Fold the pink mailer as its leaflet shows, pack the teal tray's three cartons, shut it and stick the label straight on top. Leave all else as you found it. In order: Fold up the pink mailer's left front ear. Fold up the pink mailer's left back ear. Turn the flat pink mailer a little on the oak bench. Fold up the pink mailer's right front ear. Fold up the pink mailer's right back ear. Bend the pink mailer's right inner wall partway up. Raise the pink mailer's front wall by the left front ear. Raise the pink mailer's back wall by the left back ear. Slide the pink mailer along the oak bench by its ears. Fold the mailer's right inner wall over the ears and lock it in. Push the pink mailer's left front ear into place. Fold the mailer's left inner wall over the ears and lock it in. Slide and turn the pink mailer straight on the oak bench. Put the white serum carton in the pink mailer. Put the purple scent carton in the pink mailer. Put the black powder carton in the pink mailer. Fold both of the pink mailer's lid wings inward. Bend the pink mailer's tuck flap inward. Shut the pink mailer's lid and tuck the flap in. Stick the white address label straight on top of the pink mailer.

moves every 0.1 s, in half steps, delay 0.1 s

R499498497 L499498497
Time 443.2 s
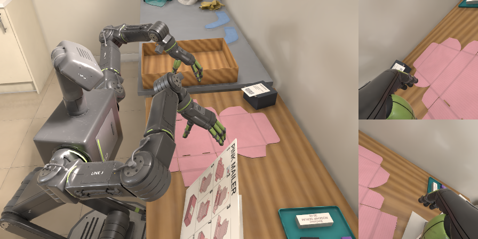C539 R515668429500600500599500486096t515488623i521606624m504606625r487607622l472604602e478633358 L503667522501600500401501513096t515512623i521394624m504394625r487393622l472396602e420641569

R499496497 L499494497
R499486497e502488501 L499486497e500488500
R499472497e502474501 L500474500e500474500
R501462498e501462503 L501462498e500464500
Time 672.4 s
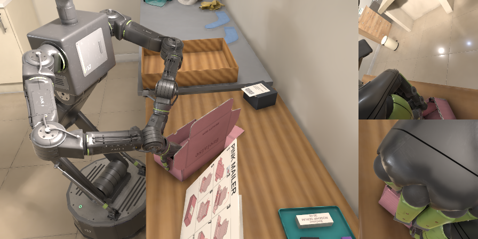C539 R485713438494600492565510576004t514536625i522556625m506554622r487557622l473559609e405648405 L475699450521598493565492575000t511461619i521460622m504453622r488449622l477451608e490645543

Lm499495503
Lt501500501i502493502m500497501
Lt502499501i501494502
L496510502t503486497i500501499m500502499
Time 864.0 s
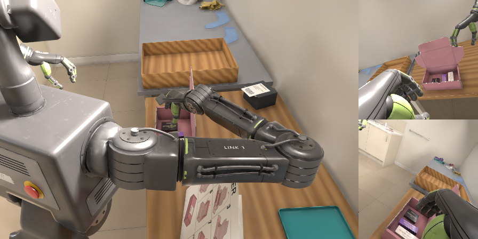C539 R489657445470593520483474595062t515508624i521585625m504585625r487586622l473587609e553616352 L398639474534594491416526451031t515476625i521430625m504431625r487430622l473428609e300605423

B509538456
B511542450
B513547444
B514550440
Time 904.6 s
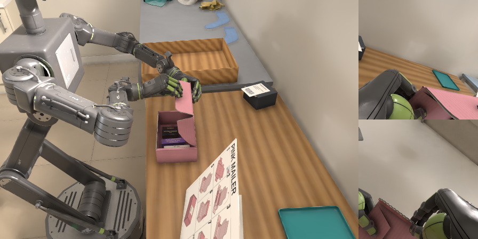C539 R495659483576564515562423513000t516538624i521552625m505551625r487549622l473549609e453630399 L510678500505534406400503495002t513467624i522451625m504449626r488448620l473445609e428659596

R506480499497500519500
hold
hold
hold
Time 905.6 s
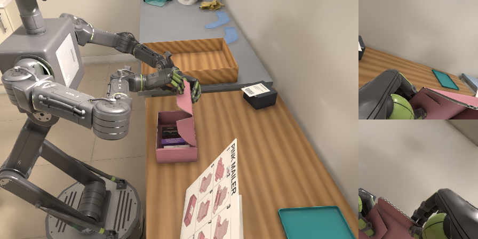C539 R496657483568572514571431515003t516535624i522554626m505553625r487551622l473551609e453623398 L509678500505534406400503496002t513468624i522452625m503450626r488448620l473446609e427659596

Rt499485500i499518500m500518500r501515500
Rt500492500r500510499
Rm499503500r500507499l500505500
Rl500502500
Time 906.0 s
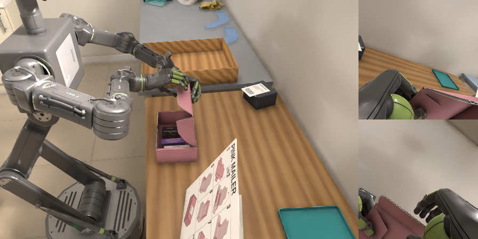C539 R496657483568572514571431515041t515518624i521575625m505574625r488571622l473576609e453623398 L509678500505534406400503496002t513468624i522452625m503450626r488448619l473446609e427659597

Rr500502500
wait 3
Lm503514491r500502499l500501500
hold
R487494499499502502500
R467486500497506508500
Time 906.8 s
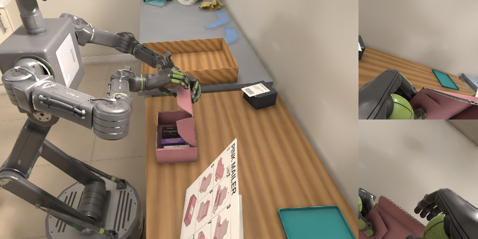C539 R496657483568572514571431515042t515518625i521576626m504575625r487576622l473578609e453623398 L509678500505534406400503496002t513468624i522452625m503450625r488448620l473447609e427659597

R463480503495506516500
R479478503494506525500
R499478502494504532500
R514480500495502535500e498458499
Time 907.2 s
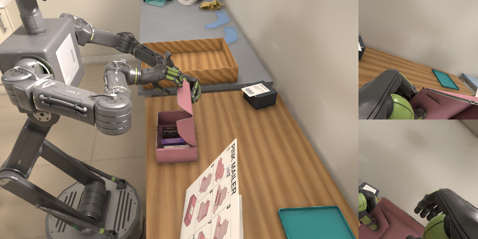C539 R491654484560580509579440514042t515518625i521576626m504575625r487576622l473578609e455620401 L509678500505534406400503496002t514468624i522452625m503450625r488448619l473447609e427659597

R524480499495500535500e497460498
R526480500494500536500
R525484502495500537500
R525482502496500536500
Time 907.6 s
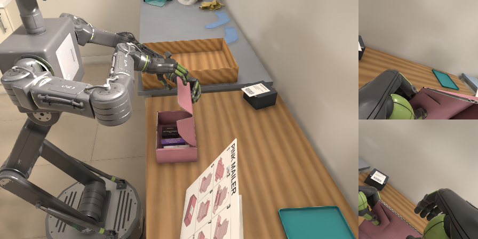C539 R495650484536593504592464515042t515518625i521576626m504575625r487576622l473578609e454612401 L509678500505534406400503496002t514468624i522452625m503450625r488448619l473447609e427659597

R528488501495500537500 Lt507463482m502515491l500501500
R531494500494500536500
R531502500495500535500
R533508500495500535500
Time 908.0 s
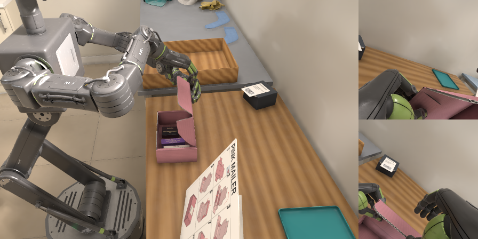C539 R500648484509600501598491516042t515518625i521576626m504575625r487576622l473578609e456609405 L509678500505534406400503496002t514468624i522452625m504450625r488448619l473447609e427659597

R536510499495500535500
R536512499495500535500
R526508500495500527500
R510502499
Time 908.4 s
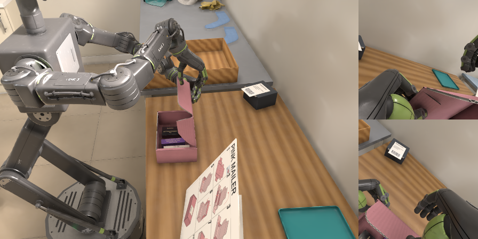C539 R507651484481598497597519516042t515518625i521576626m504575625r487576622l473578609e459609413 L509678500505534406400503496002t514468624i522452625m505450625r488448619l473447609e427659597

R499498497
R499496494501502498500
Re501494503
Ll501501500
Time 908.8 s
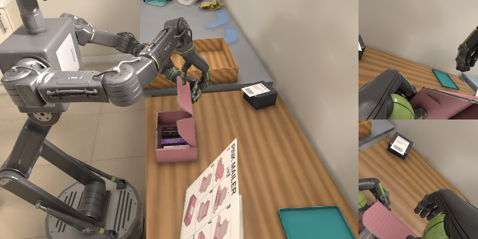C539 R509651484476597496596524515042t515518625i521576626m504575625r487576622l473578609e459609416 L509678500505534406400503496002t514468624i522452625m505450625r488448619l473447609e427659597

hold
R497500498
hold
hold
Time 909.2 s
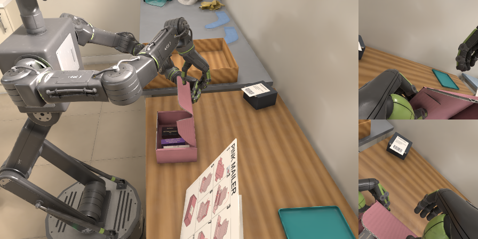C539 R509651484476597496596524515042t515518625i521576626m504575625r487576622l473578609e459608416 L509678500505534406400503496002t514468624i522452625m505450625r488448619l474448609e427659597

hold
hold
R498498496
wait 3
R493514500497498512500
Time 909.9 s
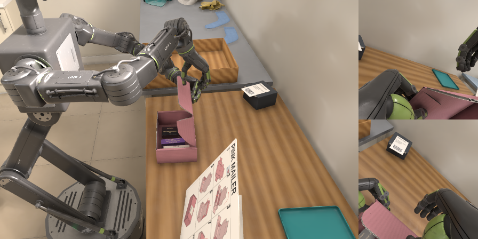C539 R509651484476597496596524515042t515518625i521576626m504575625r487576622l473578609e459608415 L509678500505534406400503496002t514468624i522452625m505450625r488448619l474448609e427659597

R488530500496498526500
R486542500495500530500 Lr500501500l500502499
R484544499495500527500
R482550498496500526500
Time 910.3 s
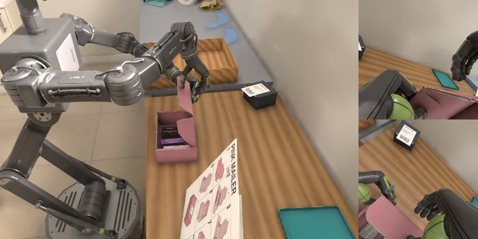C539 R507657484462592494591539515042t515518625i521576626m504575625r487576622l473578609e460611420 L509678500505534406400503496002t514468624i522452625m505450625r488448619l473448609e427659597

R484552499496500521500
R491550499498500515500
R499542497t500502500i500499500
R499528497499498502500t500504500
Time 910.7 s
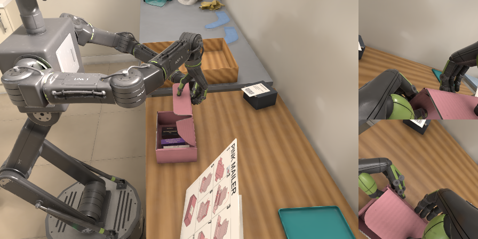C539 R504667485447584491583554514046t515515625i521577626m504575625r487576622l473578609e462617425 L509678500505534406400503496002t514469624i521452625m505451625r488448620l473448609e427659597

Rt500507499i500498500m500499500r500494500l500495500
R497506498500500500500t501511499i500496500m500498500
hold
hold
